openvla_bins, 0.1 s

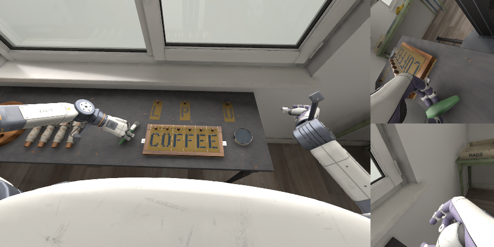R 431 -64 594, -15 -33 93, 98 -17 10, 21, tips 15 22 124, 15 72 125, 6 43 74, -10 40 66, -22 39 60. L -295 59 725, 8 31 95, -93 -32 18, 22, tips 15 -27 125, 24 -63 126, 6 -65 125, -10 -43 56, -22 -42 51. Base. Head 4 60. Camera 1440, 0 -50 -87

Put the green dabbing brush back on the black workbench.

128 128 128 128 128 128 55 128 128 128 128 128 128 128 128 128 128 128 128 128 128 128 128 128 127 128 128 128 156 128 133 128 128 123 128 128 123 128 128 128 129 128 128 129 128 128 128 128 128
